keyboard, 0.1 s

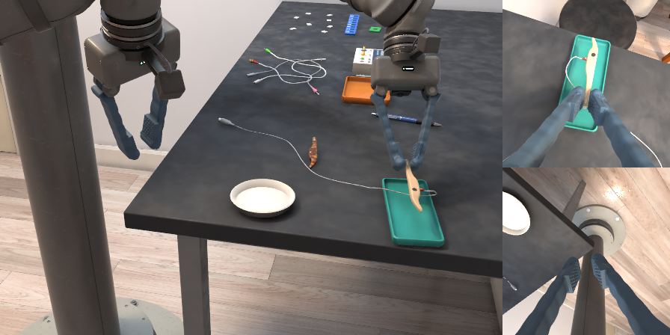R -142 335 681, -9 95 30, -75 13 -65, 16. L 238 425 793, -1 80 -61, -100 2 4, 6. Camera 487, 0 48 88, 100 0 0

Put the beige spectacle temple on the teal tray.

L> f1 x6
